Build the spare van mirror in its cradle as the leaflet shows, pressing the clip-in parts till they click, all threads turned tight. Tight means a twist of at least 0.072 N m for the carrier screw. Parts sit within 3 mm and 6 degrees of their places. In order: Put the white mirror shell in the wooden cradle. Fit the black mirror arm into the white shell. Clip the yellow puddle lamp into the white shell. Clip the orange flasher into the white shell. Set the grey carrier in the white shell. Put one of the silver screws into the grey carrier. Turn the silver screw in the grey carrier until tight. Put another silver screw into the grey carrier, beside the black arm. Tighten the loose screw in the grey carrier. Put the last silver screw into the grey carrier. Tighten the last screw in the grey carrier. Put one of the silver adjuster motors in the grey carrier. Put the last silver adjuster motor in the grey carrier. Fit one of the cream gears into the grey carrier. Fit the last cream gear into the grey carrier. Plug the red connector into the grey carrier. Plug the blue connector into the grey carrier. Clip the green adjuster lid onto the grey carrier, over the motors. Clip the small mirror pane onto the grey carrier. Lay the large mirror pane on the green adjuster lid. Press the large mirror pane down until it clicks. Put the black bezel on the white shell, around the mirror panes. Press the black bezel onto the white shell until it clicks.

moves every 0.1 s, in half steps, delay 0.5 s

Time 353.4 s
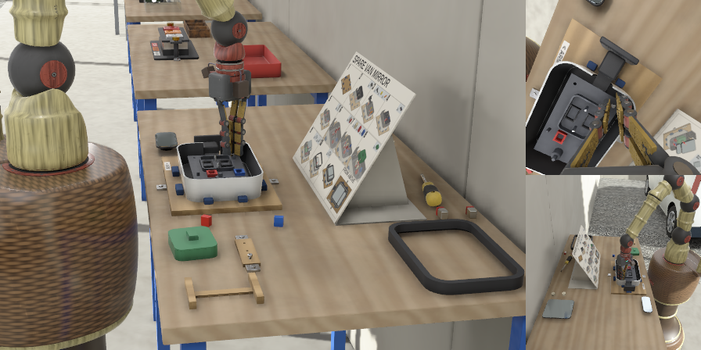C519 R484649723501600500554500584013e431497685

hold
R500496497500500500497
hold
hold
R500496500500548500500
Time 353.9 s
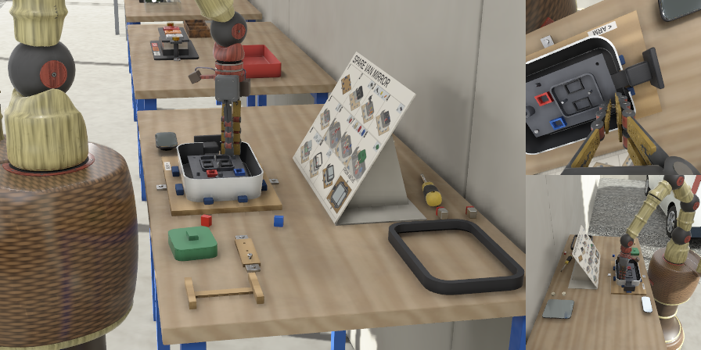C519 R484649722500600500513500599008e431497685

R500498503502598501500
R503498503502624501500
R503498503501624498500
R504498501500624500500
R506498500500624500500
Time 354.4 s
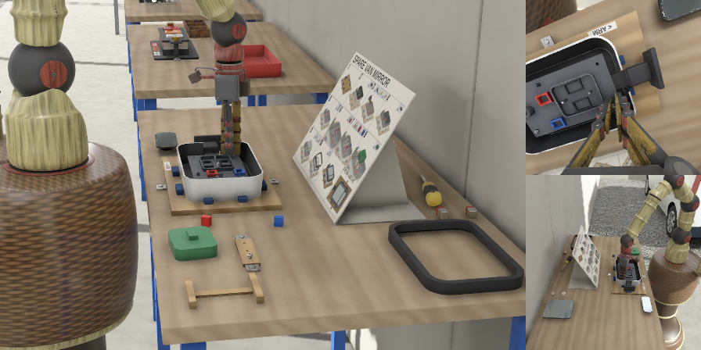C519 R483649722500600499514500599007e431497685

R507498498500626500500
R505498497501618498505
R503498497501576498500
R501498498501530498500
R500498497
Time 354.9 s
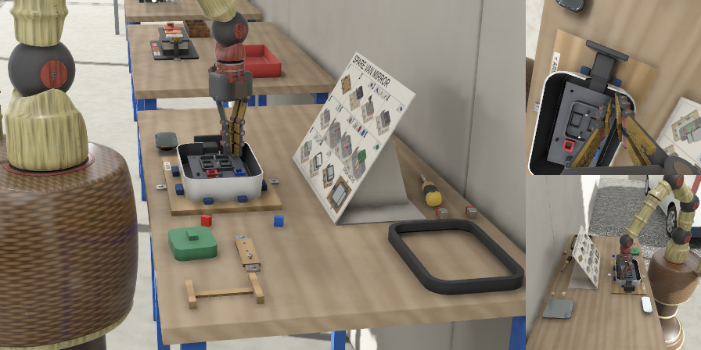C519 R484649723500600500594500535007e432498686

R500496497500500500500
hold
R500498497500492500500
R497496497500452500500
R494496498500406500500
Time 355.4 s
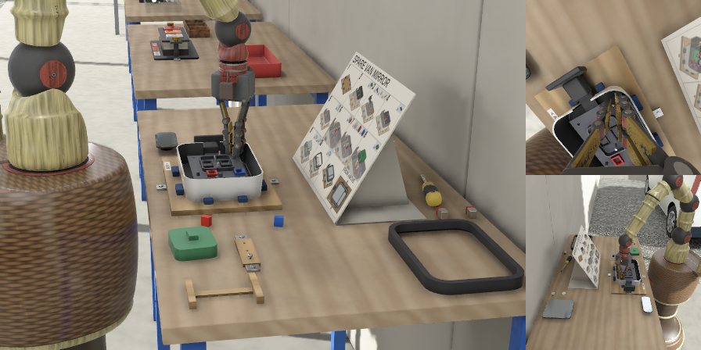C519 R486649723500600500595500469013e432498685

R491496498500380500500
R493496496500376500500
R494496495500374500500
R495498493500374500500
R495498493500376500500
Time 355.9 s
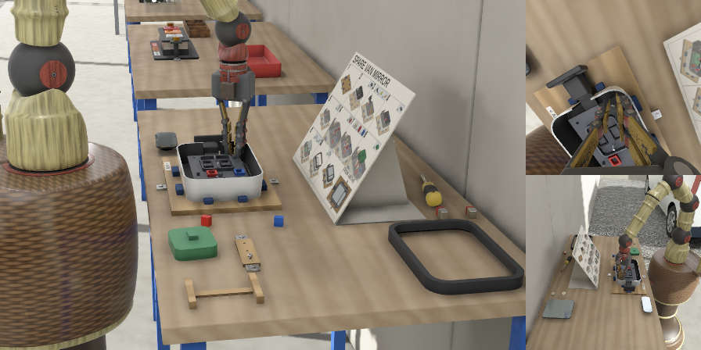C519 R485649723500600500600500501013e432498685

R497498492500384500500
R498500493500424500500
R500502494500468500487
hold
hold
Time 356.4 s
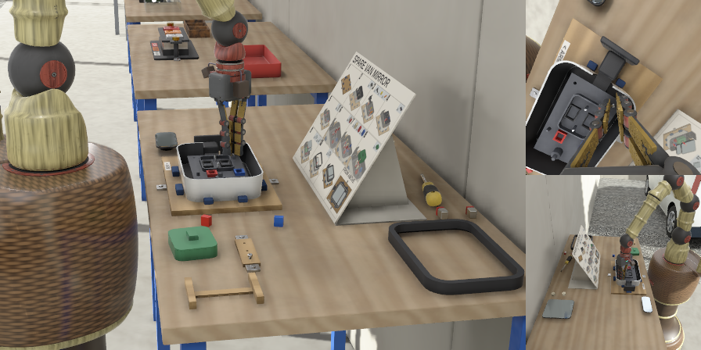C519 R484649723500600500554500584013e431497685

hold
hold
hold
hold
hold
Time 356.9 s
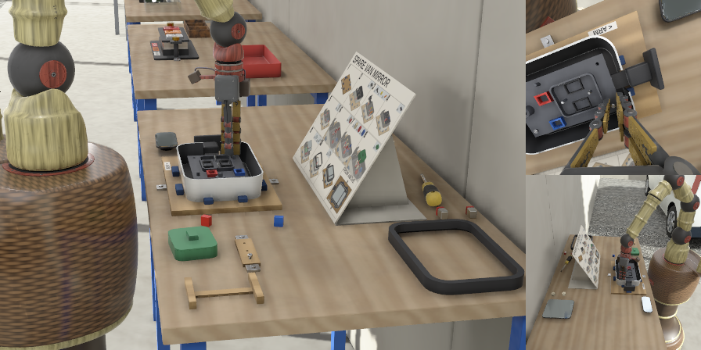C519 R484650722500600500512500599009e431497685

R498500499500510500500
R500500500500550500500
R500502503500594500500
R503502503500620500500
R503504503502626501500
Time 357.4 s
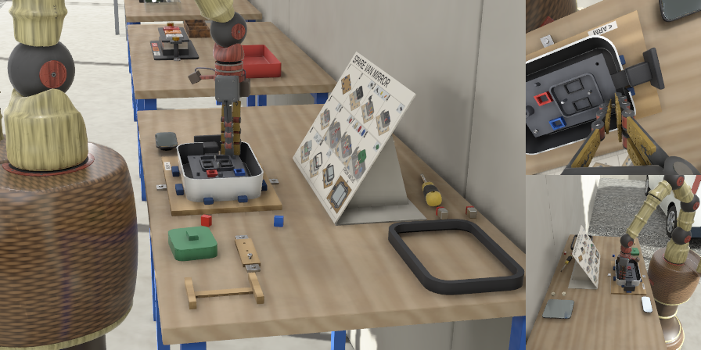C519 R484650722500600500512500599007e431497685

R504504501503628500500
R506504500501628498500
R507506498500628500500
R505506497500620500510
R503506497500578500505
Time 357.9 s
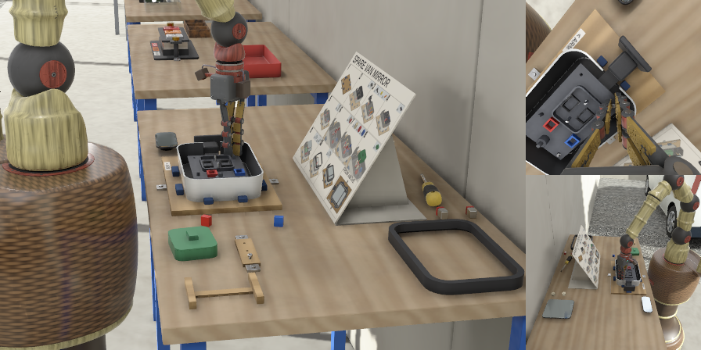C519 R484650723500600499576500564007e432498686

R500506497500534500500
hold
hold
hold
hold
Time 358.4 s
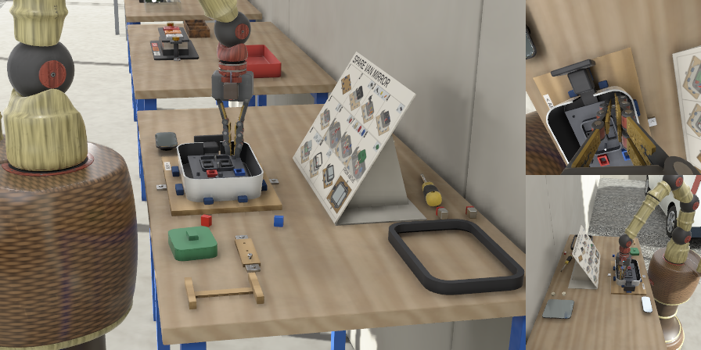C519 R485650723500600500597500476007e433498686

R498502496
R498498496
hold
hold
R498484496
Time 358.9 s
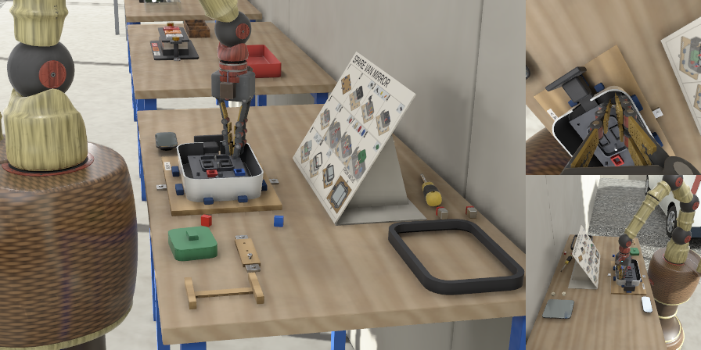C519 R486650723500600500595500470011e433498686

R498468496
R501438493501496498500
R502418483500488500508
R505420454500470500500
R507442427500450500500
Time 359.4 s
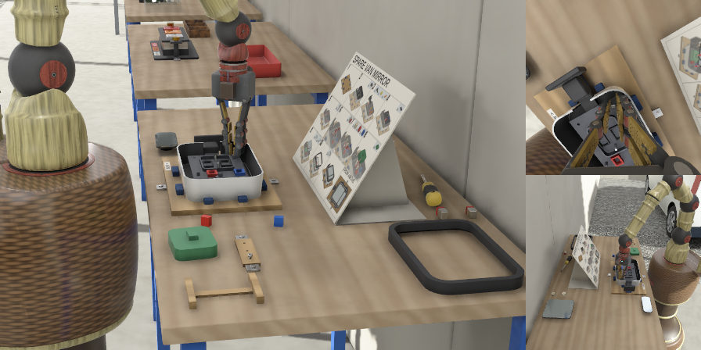C519 R485649723500600500595500470012e432498685

R510476408499438502500
R511500404499432502500
R511514401499430502500
R509514400498430499500
R509512400498430499500
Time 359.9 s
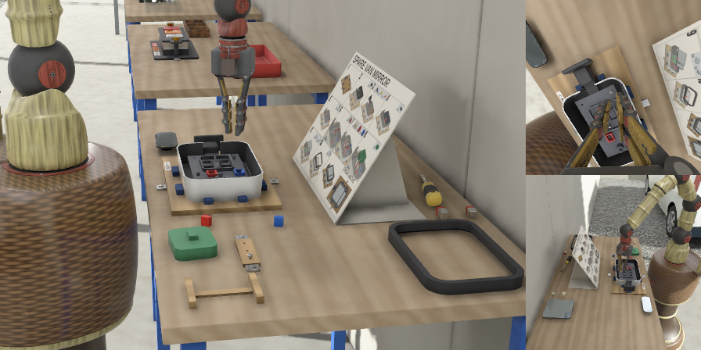C519 R486633715501600501599499489013e422490675

R507514400497430500500
R508514402497430500500
R510514403498430499500
R511514401498430499500
R509514400498430499500
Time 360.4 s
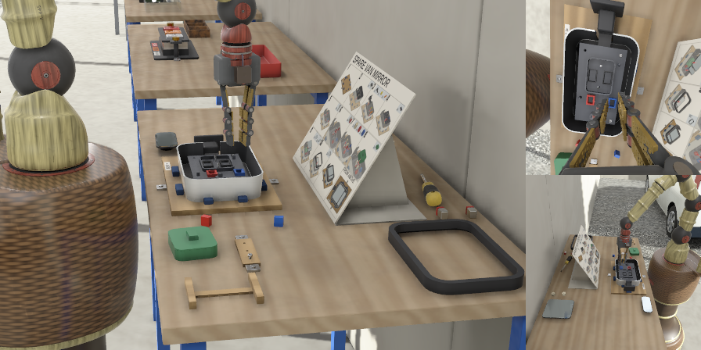C519 R489635691500600501588500547020e421489667

R508514402497430497500
R508514402497430497500
R508514402497430500500
R510514403497430500500
R510512403497430500500
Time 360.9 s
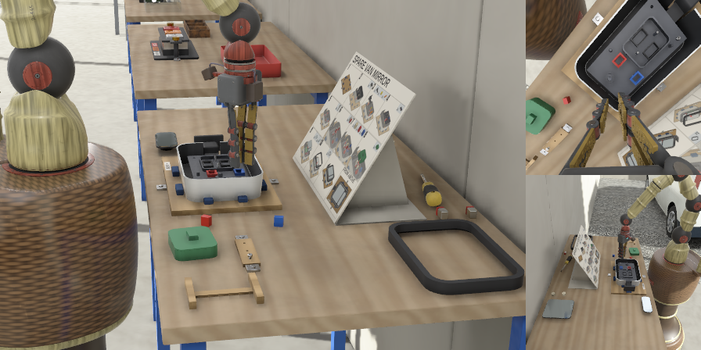C519 R492639667500600501544499590020e424490660

R510510403496430499500
R507512403496430499500
R507512403498430499500
R507512403498430499500
R510510403498430499500
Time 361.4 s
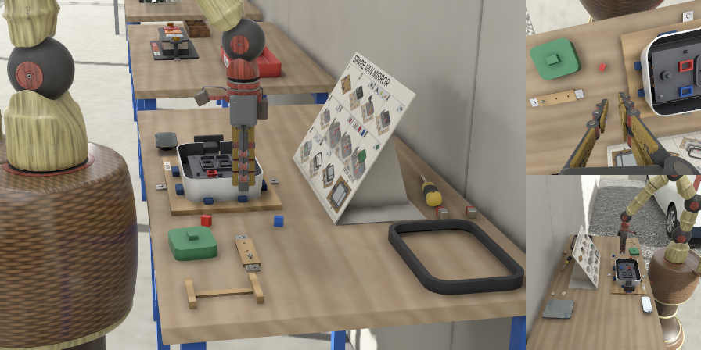C519 R494642642500600501485499599020e429492652

R508510404497432500500
R509510410497436500500
R507512424496446499500
R504512443497458497500
R500516466498472499500
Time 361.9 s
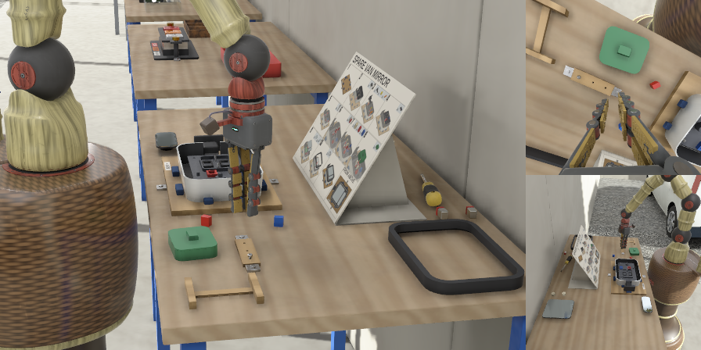C519 R497646615500600502426499567020e435496642

R500516482497486500500
R497516495
R498510499498498499500
hold
hold
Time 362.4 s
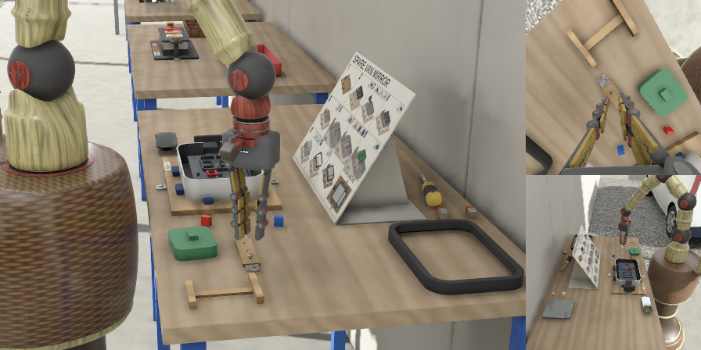C519 R499649600500600501407500536020e439500633

hold
hold
hold
R497498503
R496496505
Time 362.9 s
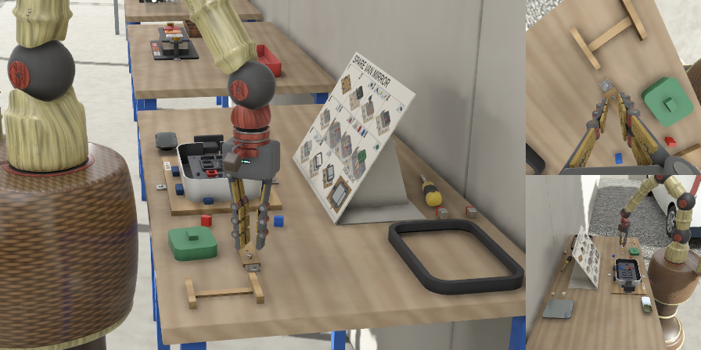C519 R499652599500600500406500534020e441501632

Re511498496
hold
R497498500
R497500500
R497506500
R497514500
R497518500
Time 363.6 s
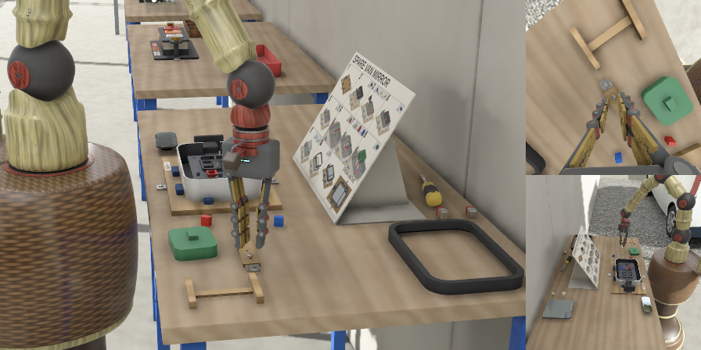C519 R499652600500600500406500534020e441501632

R497518500
R497510500500500500500
hold
hold
R497496500500500500487
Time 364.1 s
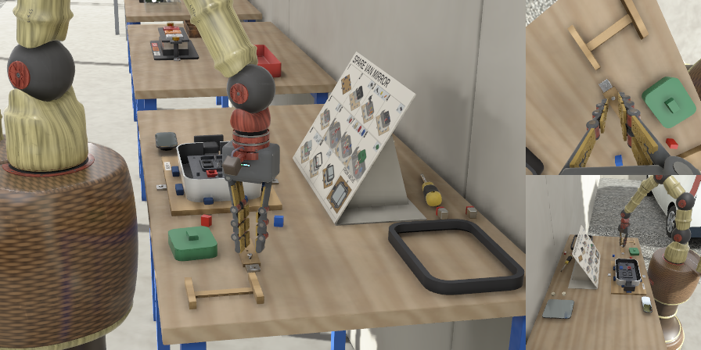C519 R499655600500600500406500534020e443503631

hold
hold
hold
hold
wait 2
R499496502500500500497
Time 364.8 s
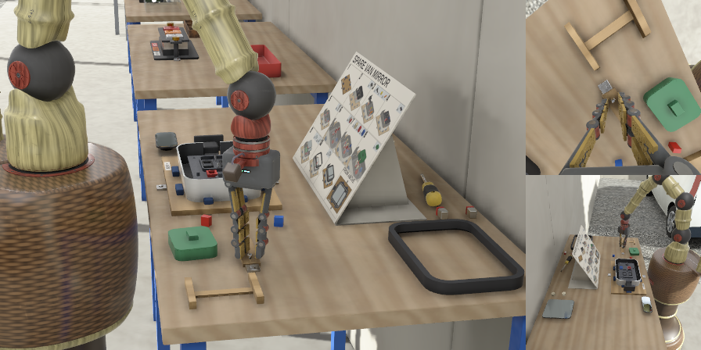C519 R499657600500600500406500534020e444503630

hold
hold
hold
hold
R497484500
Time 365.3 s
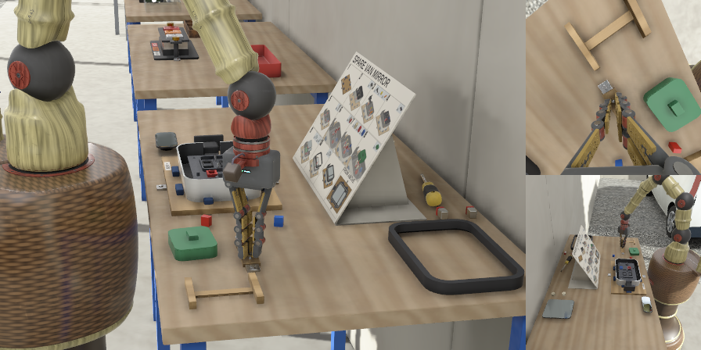C519 R499657600500600500406500534008e444503630

R496466502
R495434506498498499500
R491414516500494500500
R485412542500482500500
R474430573500468500500
R468458596500458500500
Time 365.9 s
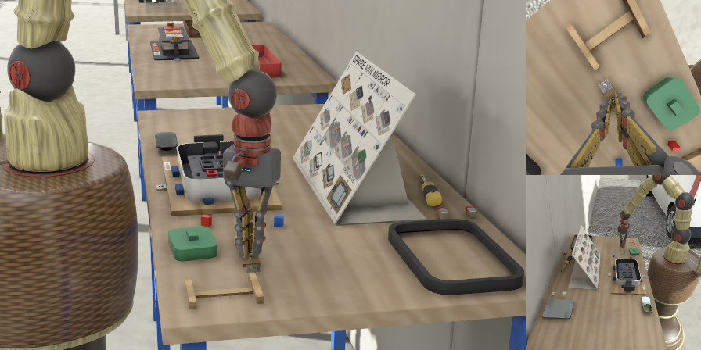C519 R499654600500600500406500534008e442502631

R464484609502454501500
R462500612502452501500
R463502611502452501500
R460502611503452500500
R459502612503452500500
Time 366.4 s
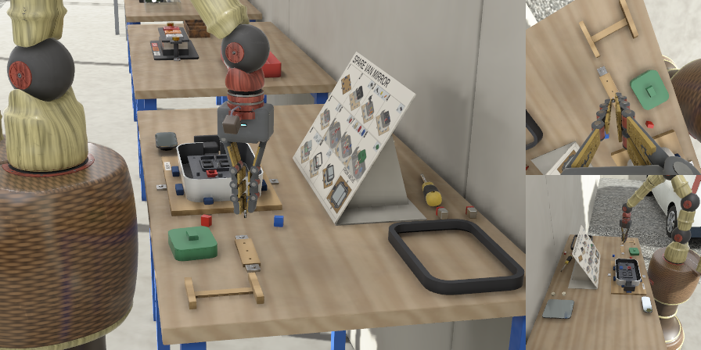C519 R495636613501600499401501515007e428492643

R460502614503452500500
R460500614502452501500
R462500612502450501500
R463498613504450501500
R462498612504452501500
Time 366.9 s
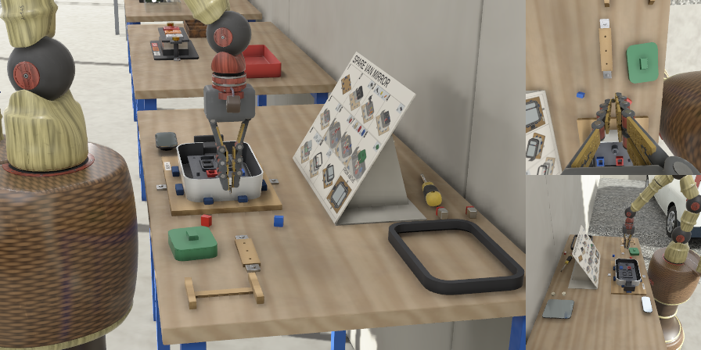C519 R486637641500600499404500474007e418489654

R462494612504452501500
R462494612503452500500
R465494612503452500500
R465494612503452503500
R465492612503452503500
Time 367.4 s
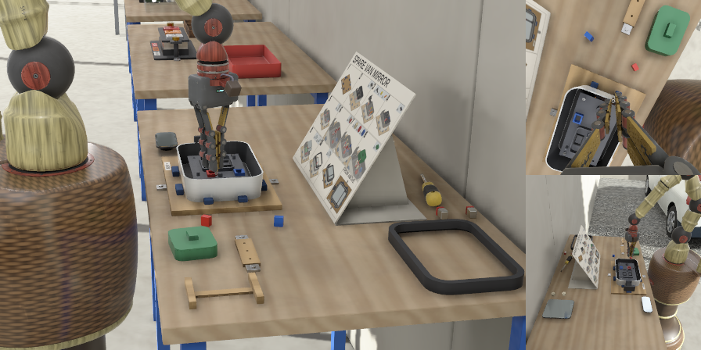C519 R477637670500600499423499436007e411487661

R463492611504452501500
R464496603504454501500
R470506585503464503500
R479516561503474503500
R490524533504484501500
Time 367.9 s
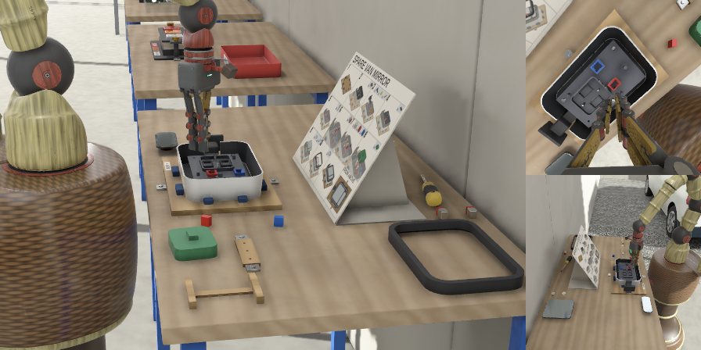C519 R468636699500600498456498410007e409487666

R497522513
R497516500
R498510499502500501500
hold
hold
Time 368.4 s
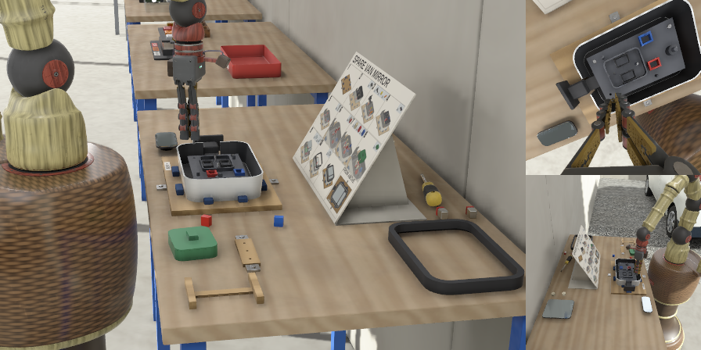C519 R461639718500600499483499402007e412489674

R500498497
hold
hold
hold
R501496496
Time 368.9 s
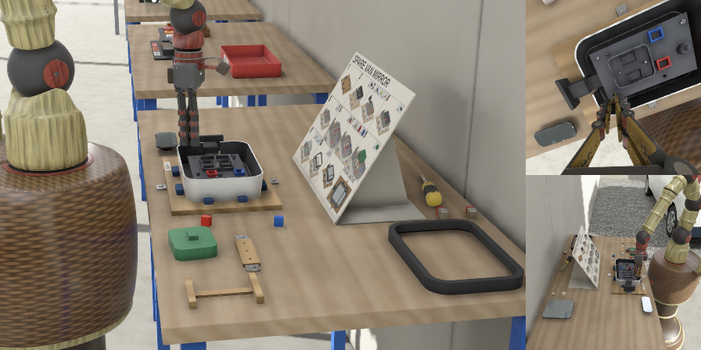C519 R461642719500600500483500401007e414490676

hold
hold
R498498496
hold
R500498497
hold
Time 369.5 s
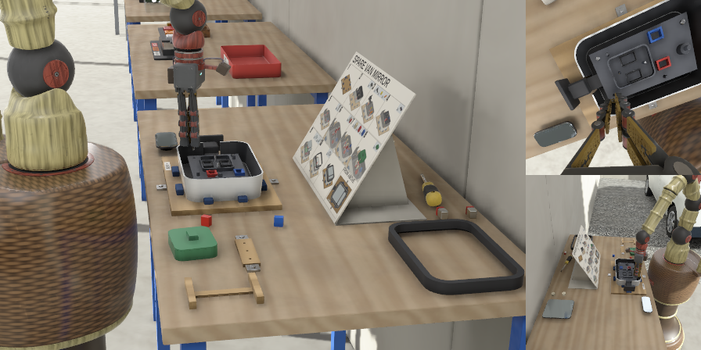C519 R461642718500600500483500401007e414490676

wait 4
R500504497
R500512497
R500520497
R500520497
R500514497
R500508497
R498506496
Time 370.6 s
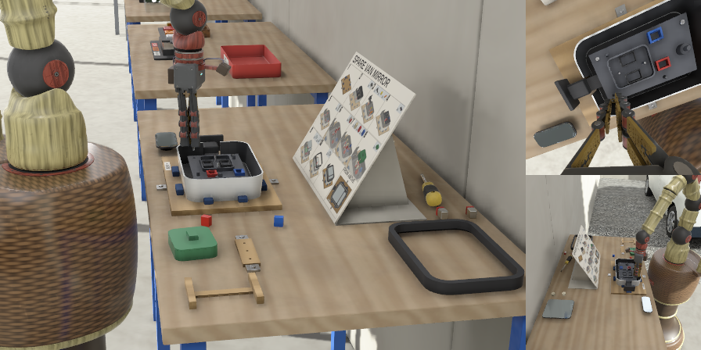C519 R461643718500600500483500401007e415490677

R498504496
hold
hold
hold
R500500497
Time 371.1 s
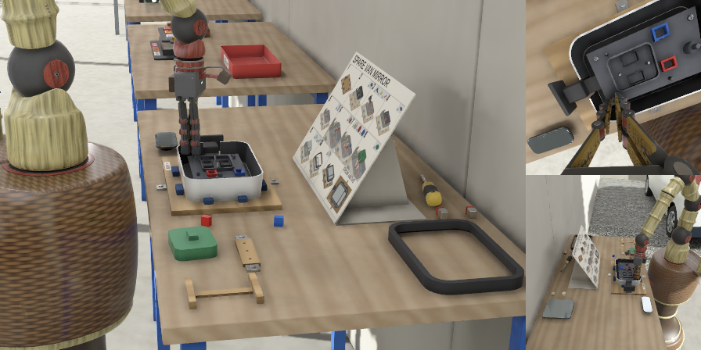C519 R462647718500600500483500401007e418492679

R500502497
R500504497
R500504500501506498500
R500502500501544498500
R502502501500586500500
R503502503500610500500
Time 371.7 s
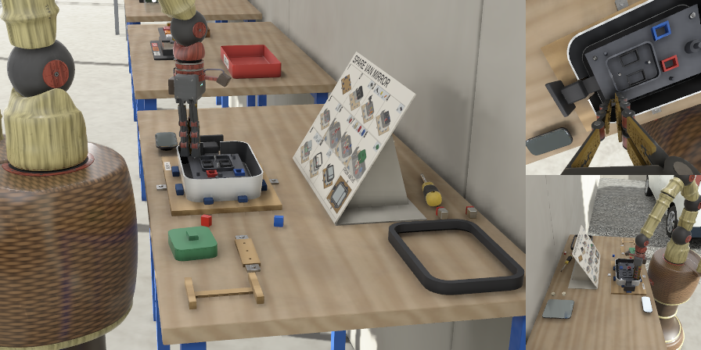C519 R461649718500600500483500401007e418492679

R503502503500614500500
R504502501502614501500
R504502501502614501500
R504502498500616500500
R504502498500616500500
